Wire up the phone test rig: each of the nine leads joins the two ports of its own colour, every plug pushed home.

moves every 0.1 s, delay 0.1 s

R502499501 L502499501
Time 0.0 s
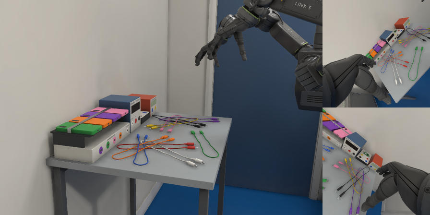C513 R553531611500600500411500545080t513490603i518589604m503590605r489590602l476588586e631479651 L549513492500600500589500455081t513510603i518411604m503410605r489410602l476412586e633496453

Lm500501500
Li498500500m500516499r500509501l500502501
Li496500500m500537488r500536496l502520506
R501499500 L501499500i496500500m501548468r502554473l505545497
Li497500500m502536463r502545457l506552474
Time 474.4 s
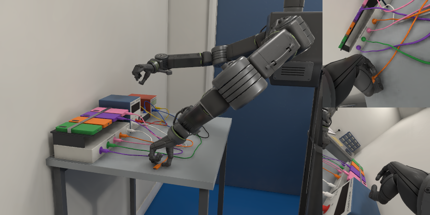C513 R473551601453577458461439431006t515526590i515553592m506536562r491534555l482533550e574523634 L498603492489598486588503453003t514472590i515450591m506464562r492467555l482467550e542522425

Lt500497501i500504501
Li500504501
Lt500497500i500505500
Lt500497500i500505500
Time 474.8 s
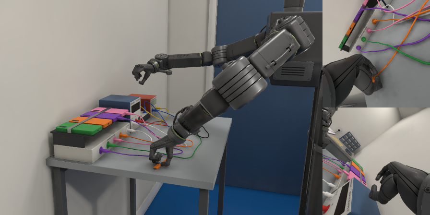C513 R473550601453577458461439431006t515526590i515553592m506536562r491534555l482533550e574523634 L498603493489598486588503453000t514469591i516454592m506464562r492467555l482467550e542522425

Lt501500500i500501500
Lt501497498i501503498m500500499r500499499l500500499
Lt501495498i501504498m500500497r500500497l501500498
hold
Lm500500497l501500498
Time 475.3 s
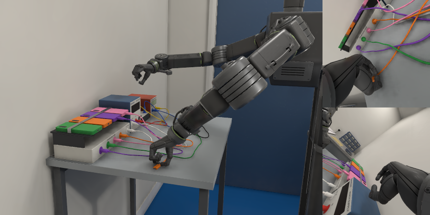C513 R473551601453577458461439431006t515526590i515553592m506536562r491534555l482533550e574523634 L498603492489598486588503453000t514468590i516455591m506464560r492466554l482467549e542522425

Lm500500497r500500498l500500498
hold
Lm500500497r500500498l500500498
hold
Lr500499498l500499498
hold
L501499499m500499499
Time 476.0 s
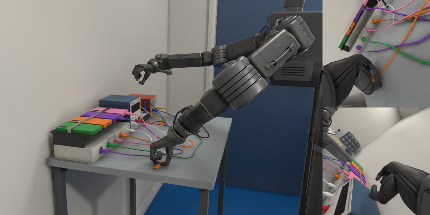C513 R473550601453577458461439431006t515526590i515553592m506536562r491534555l482533550e574523634 L498603492489598486588503453000t514468590i516455591m506463555r492466550l482466545e542522425

L501497499
L500491500500501500500r499499499l500499499
L498482502500504500500t500497498
L493477507500510500500i500503499m500500501r499499500l500499500
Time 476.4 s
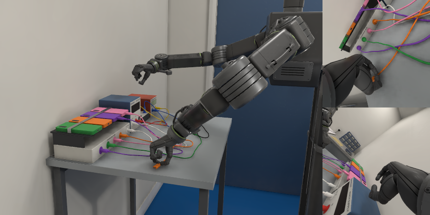C513 R473550601453577458461439431006t515526590i515553592m506536562r491534555l482533550e574523634 L497600493489598486587503451000t514468591i516455592m506462554r491465548l482465544e542521424

L487477514500519500500m500500502r500500501l500500501
L482480519500527500500l500501502
L478482523500532500500r500500501
L477483524501535500500e479478514
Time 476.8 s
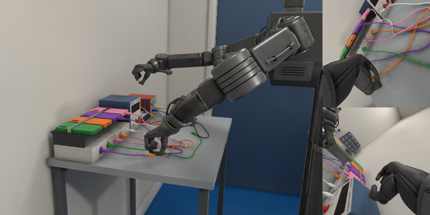C513 R473550601453577458461439431006t515526590i515553592m506536562r491534555l482533550e574523634 L491594499486598490568502427000t514468590i516455592m506463556r491465550l482466545e540516425

L476483525501535500500
L476483524501534500500i501504498
L478484521501530501500
L478484518500527501500t501496498i501505497m500500499r500500499l501500499e473470531
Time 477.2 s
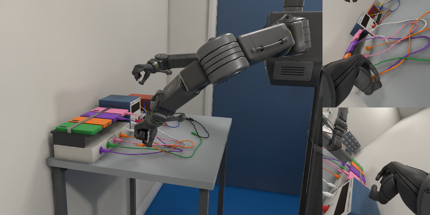C513 R473551601453577458461439431006t515526590i515553592m506536562r491534555l482533550e574523634 L484589507484599496539503408000t514468590i516455592m506463556r491465550l482466546e531506432

L477484518500527502500l501499499e481491526
L476484521500530501500e488513521
L477484524501533500500m500500499l500499499e489525524
L478483525502534499500r500499499e487526531
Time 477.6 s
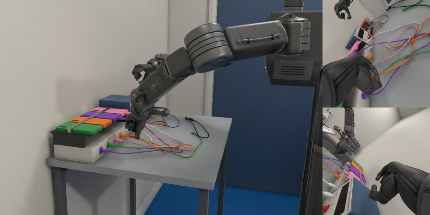C513 R473550601453577458461439431006t515526590i515553592m506536562r491534555l482533550e574523634 L474584514483598501502502400000t514468590i516455592m506463555r491465549l482465544e525506440

L479484524502531500500e485520536
L479487521502526500500e486515539
L481491516501518501500
L482494512501511501500
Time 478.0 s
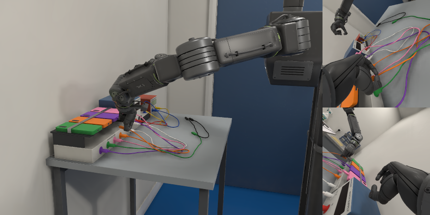C513 R473551601453577458461439431006t515526590i515553592m506536562r491534555l482533550e574523634 L468580520484598507475503403000t514468590i516455592m506463555r491464548l482465544e521511452

L487497507
L490498504500502500500
Lt501497499i501503498
L498499501m500500501r500501501l500501501
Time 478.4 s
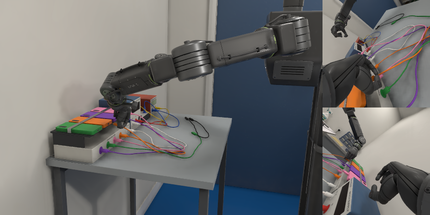C513 R473551601453577458461439431006t515526590i515553592m506536562r491534555l482533550e574523634 L463580523485598509471504404000t514468590i516455592m506463555r492464548l482465544e519513458

hold
Lm500501502r500501502
Ll501500501
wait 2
L501499499500500499500
L501498499500499497500
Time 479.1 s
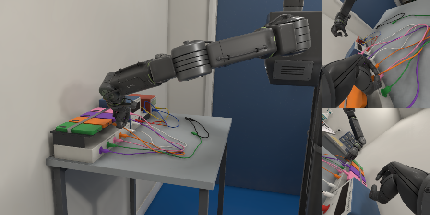C513 R473551601453577458461439431006t515526590i515553592m506536562r491534555l482533550e574523634 L463580523485598508471504404000t514468590i516455592m506464557r492465550l482466546e519513459

L500497500500498494500
L499496500501496491500
L498496500501495488500
L498496500501494486500
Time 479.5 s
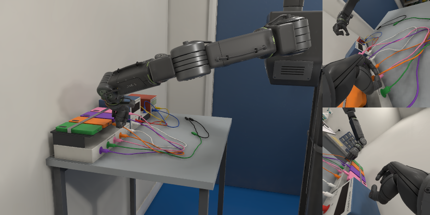C513 R473551601453577458461439431006t515526590i515553592m506536562r491534555l482533550e574523634 L463579522494599509475507403000t514468590i516455592m506464557r492465550l482466546e518514462

L499496500501495487500
L500496500501496490500
hold
hold
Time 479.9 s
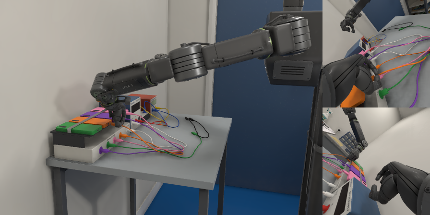C513 R473551601453577458461439431006t515526590i515553592m506536562r491534555l482533550e574523634 L462578523506599510481511402000t514468590i516455592m506464557r492465550l482466546e517515468

hold
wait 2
L500499499
L499500499
L499500499
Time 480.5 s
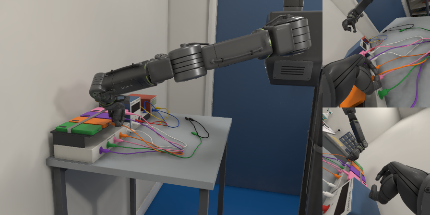C513 R473551601453577458461439431006t515526590i515553592m506536562r491534555l482533550e574523634 L462578522506599510481511402000t514468590i516455592m506464557r492465550l482466546e517515469

L499500500
L499499500
L499499500
L499499500
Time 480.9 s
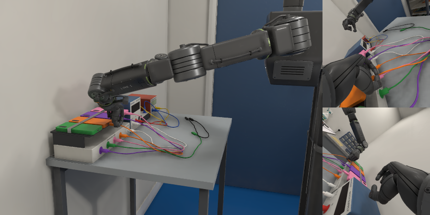C513 R473551601453577458461439431006t515526590i515553592m506536562r491534555l482533550e574523634 L461578523506599510481511402000t515468590i516455592m506464557r492465550l482466546e517516471

L499499501500500501500
L498498501499501503500
L498498500499502505500
L498498500499502506500
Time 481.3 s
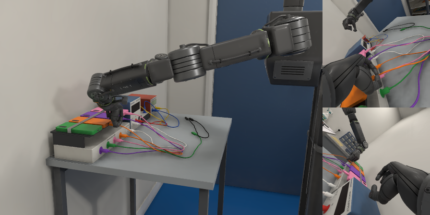C513 R473550601453577458461439431006t515526590i515553592m506536562r491534555l482533550e574523634 L460578523505599509480510403000t515468590i516455592m506464557r492465550l482466546e517516472

L498498500500502506500
hold
Lt499496498i500505497m500499499r500500499
Lt499495498l500500499
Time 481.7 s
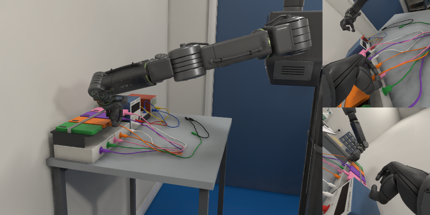C513 R473550601453577458461439431006t515526590i515553592m506536562r491534555l482533550e574523634 L459578523499600509477509403000t516468591i516454592m506463556r492465550l482466546e517515471

Lm500499498r500499498
hold
Ll500500499
L500499500500501501500t500494497i501507496m500500499r500500499l500499499
L498498500500501503500r500500499
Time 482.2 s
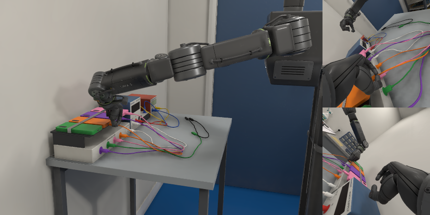C513 R473550601453577458461439431006t515526590i515553592m506536562r491534555l482533550e574523634 L459578523499600509477509403000t515469591i515454592m506462554r492464549l482466544e517515471

L497498500500501504500t500493497m500500499l500499499
L496498501r500499499
L496499501
L496500500
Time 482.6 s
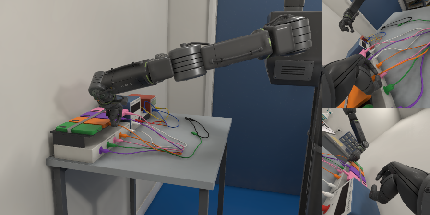C513 R473550601452577458461439431006t515526590i515553592m506536562r491534555l482533550e574523634 L458578523496600509476508403000t515468591i515454593m506462553r492464547l482465543e517515471

L496500499
L496499499
hold
L495498499
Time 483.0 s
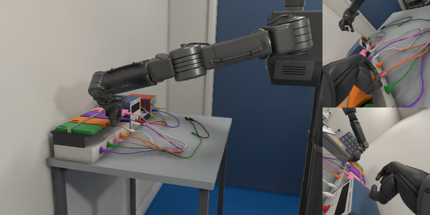C513 R473550601452577458462438431006t515526590i515553592m506536562r491534555l482533550e574523634 L458578523496600509475508403000t516468591i515454593m506462553r492464547l482465543e517516473

hold
hold
L496499500
hold
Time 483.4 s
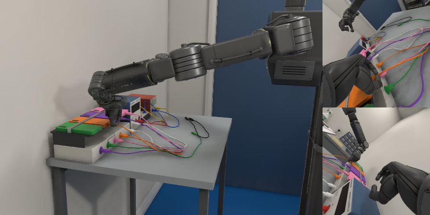C513 R473550601452577458462438431006t515526590i515553592m506536562r491534555l482533550e574523634 L458578523496600509475508403000t516468591i515454593m506462553r492464547l482465543e517516474

L496499499
hold
hold
R506504501502502500500 L498499499t500497498i501504498
R514509504505504499500 L500499499t500501500i500501500
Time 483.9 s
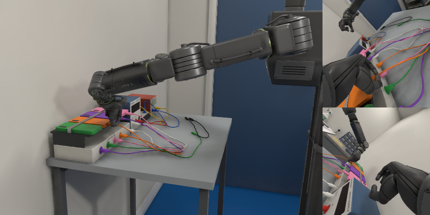C513 R474550601452577458461439431006t515526590i515553592m506536562r491534555l482533550e574523634 L458578523496600509475508403000t516468591i515454593m506462553r492464547l482465543e517516473

R529519509510508498500 L501499499i500499500
R543527514514512497500 L503499499t500502500i500498500
R556534517518516497500 L504498498t500503500i500497500
R561536518519517497500e554473535 L504496498t500504500i499496500
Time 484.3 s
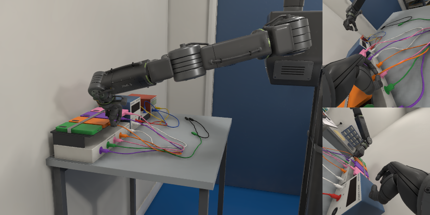C513 R483557605451583473452448429006t515526590i515553592m506536562r491534555l482533550e589521645 L458578523496600509476508403000t516469591i516453592m506462553r492464547l482465543e517515470

R553530514516514498500e540469526 L505493499t499504500i498492500m500501503r500502502l500501502e499494495
R540521510511510499500 L505491499i499495499m500500505r500501503l500501503
R528515507508507499500 L505491500500499500500r500502505l501502504
R524513504506505498500e509483506 L505491500t499501500i500500499m499500505r500501503l500501502
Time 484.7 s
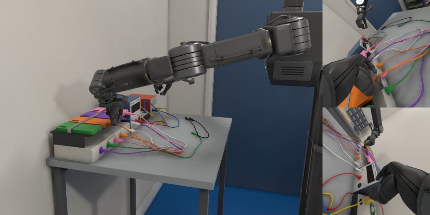C513 R500568611450587498439463430006t515526590i515553592m506536562r491534555l482533550e600511652 L459576523495600509476507403007t515474590i515446592m506463558r492465550l482466546e517513467

R523513503506505498500e516502504 L505491500500498500500i500501500m499501504r500500502l501502503
R523513504507506498500e523518502 L506490501r500500502
R531519508510509498500e533530500 L509489509499494499500m500500502
R541526514514512498500 L513487521499488499500r500500502l500500501
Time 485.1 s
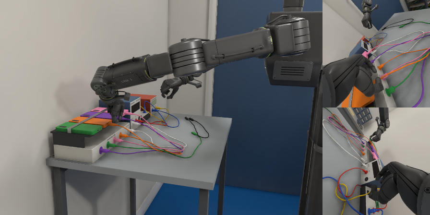C513 R508573613453588507434470431006t515526590i515553592m506536562r491534555l482533550e608514653 L461573524495600508479507402007t515474590i515447592m505464561r492466553l482468549e517511463

R550533518517515498500 L517488535499481498500r500500502
R557536521520518498500 L521490550499473498500e496478503
R558537521520518498500 L524493561499468497500l500499501e494471516
R554534519519517498500e525509496 L525494568499465497500e492459536
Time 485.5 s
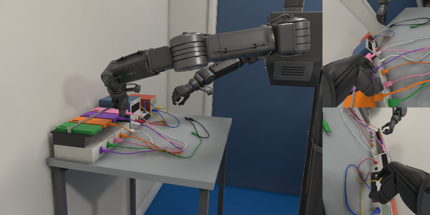C513 R526585620460585534421486440006t515526590i515553592m506536562r491534555l482533550e623522652 L467570539496600504507505400007t515474590i515447592m505463562r492466555l482468549e516504463

R544528515515513498500e524510495 L525495569499464497500e493450555
R532520511511510499500e516509495 L524495568499464497500e499444574
R521513506507506499500 L523495564499466498500e508447583
L520495556499470498500e514461579
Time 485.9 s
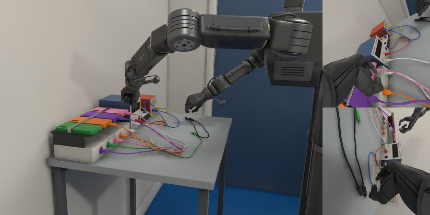C513 R538593625466580549414495449006t515526590i515553592m506536562r491534555l482533550e630525651 L474569559498600501542502409007t515474590i515447592m505463562r492466555l482467550e515486484

R505502500 L517495547500475499500e514480561
L512496534500481499500e511494540
L507497521501487500500e506501523
L504498510501492500500e502504511
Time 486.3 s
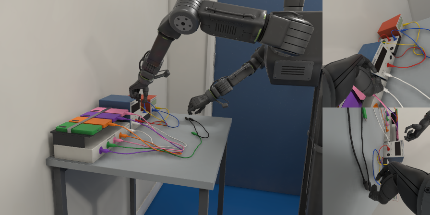C513 R540594626467579552413496450006t515526590i515553592m506536562r491534555l482533550e630525651 L479568575500600500566500425007t515474590i515447592m505463562r492466555l482467550e519481501

Le501502504
R501500499
L501499499500500500500
hold
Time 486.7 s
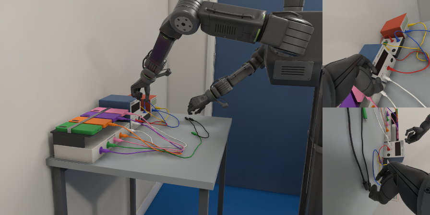C513 R540594626467579552413496450006t515526590i515553592m506536562r491534555l482533550e630525651 L479568576500600500568500427007t515474590i515447592m505463562r492466555l482467550e520481502

hold
hold
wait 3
L502499497
hold
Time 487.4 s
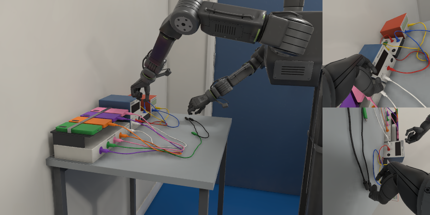C513 R540594626467579552413496450006t515526590i515553592m506536562r491534555l482533550e630525651 L479568576500600500568500427007t515474590i515447592m505463562r492466555l482467550e520481502

hold
L501500498
hold
hold
R501507499501501500500
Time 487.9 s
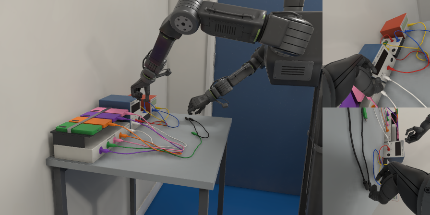C513 R540594626467579552413496450006t515526590i515553592m506536562r491534555l482533550e630525651 L479568576500600500568500427007t515474590i515447592m505463562r492466555l482467550e519481501

R501515499501502500500
R501521499
R501521499500502500500
R501517499
